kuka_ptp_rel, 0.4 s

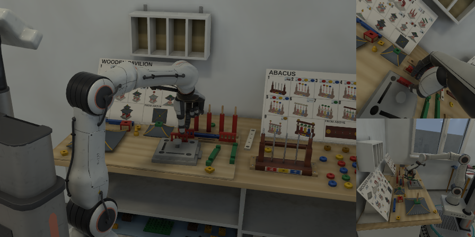R joints 6 -1 103 8 53 -51, 621 18 103, 1 1 -100, 94 34 1, 25, tips 21 43 177, 34 89 178, 9 89 178, -14 56 91, -31 56 83. Torso joints 185. Base. Camera -636 -694 751, 79 46 -39, 51 -86 1

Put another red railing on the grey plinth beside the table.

PTP_REL {A1 -3.61, A2 7.12, A3 -9.61, A4 -4.93, A5 0.92, A6 7.02}
GRIP(27.8)
SET_ring({ring_x 0.5, ring_y 1.4, ring_z 2.4})
SET_little({little_x 0.6, little_y -1.1, little_z 0.5})
